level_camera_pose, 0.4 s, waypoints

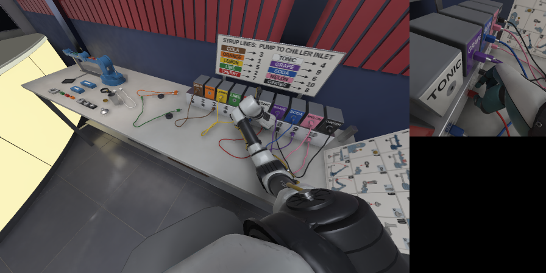R 342 540 558, 18 88 44, 92 1 -38, 4, tips 9 38 121, 15 69 126, 7 45 63, -10 43 55, -22 42 51. Base. Head -25 48. Camera 600, 1 76 64, 100 -1 0
R585635389518588544592501462004t500500500i500500500m500500500r500500500l500500500 B500500500 E500500

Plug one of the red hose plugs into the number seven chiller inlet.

R577614387511585551599497483008t504494502i500496499m499498509r500497507l501497507
